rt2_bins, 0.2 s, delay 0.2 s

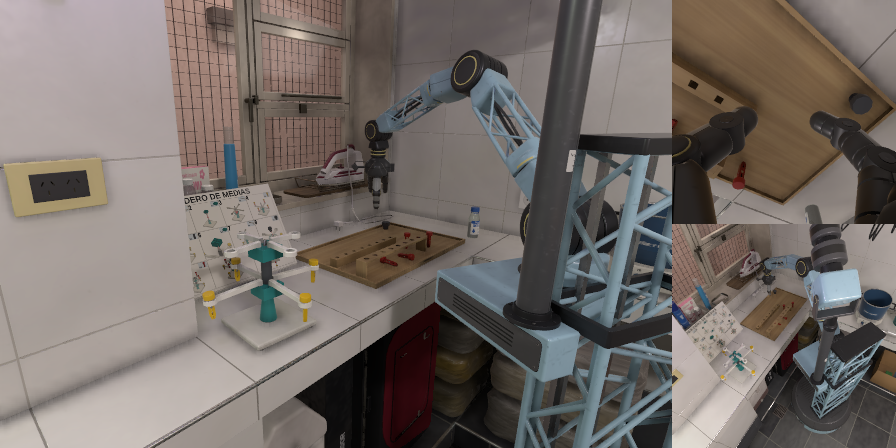R 874 36 170, 5 -3 -100, 88 -48 6, 49, tips 0 -37 176, 30 125 157, 0 35 178, -30 124 157. Base. Camera -502 727 503, 90 -34 -27, -35 -94 1

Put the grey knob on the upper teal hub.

0 158 100 117 128 128 136 173 128 128 128 128 128 128 128 128 128 128 128 128 128 128 128
